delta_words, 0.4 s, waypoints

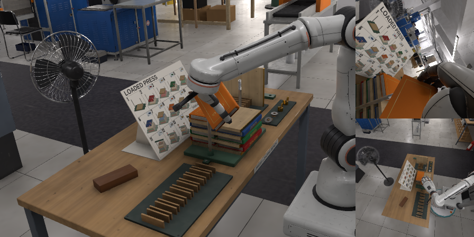R 88 495 1207, 40 79 46, -31 -36 88, 136, tips 20 -30 167, 31 161 169, 6 162 170, -17 162 165, -40 153 142. Base. Camera 762, -3 41 91, 100 8 0

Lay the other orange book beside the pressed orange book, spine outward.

R right 42 up 18 away 41 tipnear 3 cw 10 tipleft 14t497531508i499483506m501490503r500491504l500500500 B500500500
